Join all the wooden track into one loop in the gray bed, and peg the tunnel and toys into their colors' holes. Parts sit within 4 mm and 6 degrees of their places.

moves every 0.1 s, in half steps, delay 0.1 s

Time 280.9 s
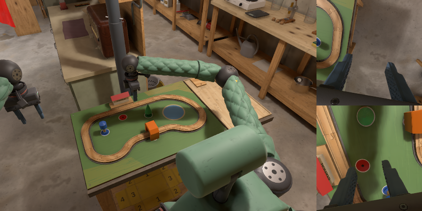C543 R465697482499600500542501409041e591665482 L375653396500600500410500457055e362635276

R614498573e594514499
R612498573e589514495
R616498574501500498500e586512492
R614498573e578512490
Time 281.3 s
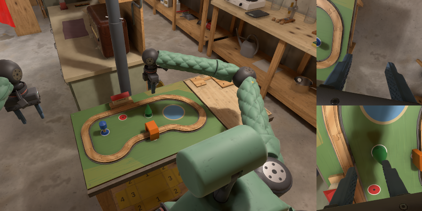C543 R490697497499600500542500409041e613667481 L375653396500600500410500457055e362635276

R612498573e575510487
R612498573e573512484
R616496574e570512483
R616496574e566514482
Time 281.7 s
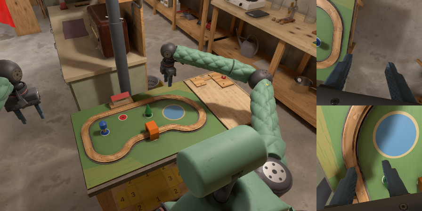C543 R514697513499600500542500409041e633668477 L375653396500600500410500457055e362635276

R612498573e555510483
R614498573e554506480
R614498573e549508481
R614498573e542510483
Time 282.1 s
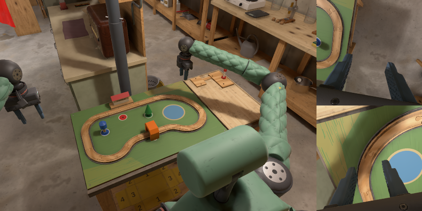C543 R538697529499600500542500409041e648670472 L375653396500600500410500457055e362635276

R614498573e538508484
R616498574e531506486
R612498573e524504488
R612498573e517502492
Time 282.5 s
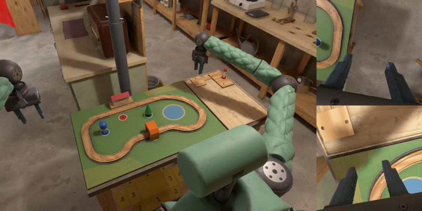C543 R562697545499600500542500409041e659671467 L375653396500600500410500457055e362635276

R613498571e512504495
R612500573e504504499
R612504573e500504500
R614516573e498504501
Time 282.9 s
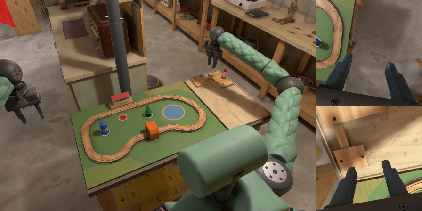C543 R586698560499600500542500409041e664671464 L375653396500600500410500457055e362635276

R609528570
R591540558501500498500
R574548547
R545546530
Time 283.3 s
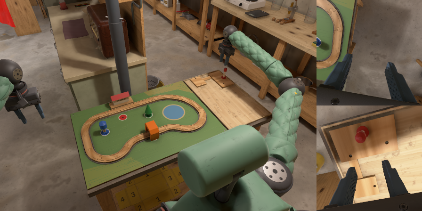C543 R610704575499600499542500409041e665673464 L376653396500600500410500457055e362635276

R521538514
R507524504
R501510498
hold
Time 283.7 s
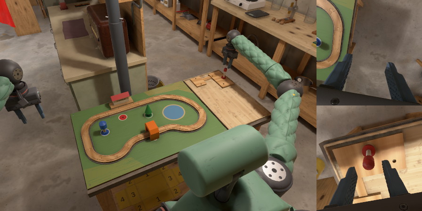C543 R617712580500600499542500409041e665676464 L376653397500600500410500457055e362635276

R499498498
hold
hold
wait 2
R497496497
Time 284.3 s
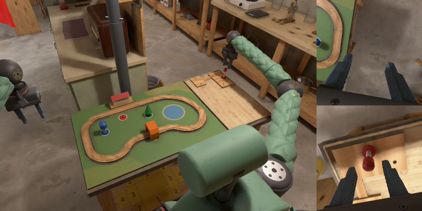C543 R616713580500600500542500409041e665677464 L376653397500600500410500457055e362635276

R495496496
hold
hold
hold
R501504498
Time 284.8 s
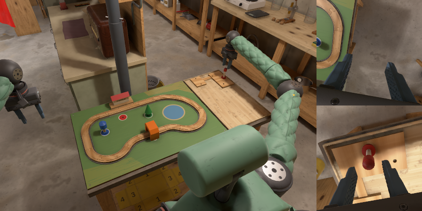C543 R616713580500600500542500409041e665677464 L376653397500600500410500457055e362635276

R501516498e487500509
R500528500e488510507
R501534498e490518505
R501534498e490514505
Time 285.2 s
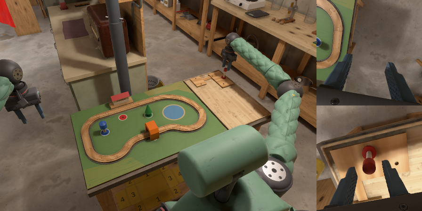C543 R616718580500600500542500409041e665677464 L376653396500600500410500457055e362635276

R501522498e487510509
R501510498
R501504498500500500467
hold
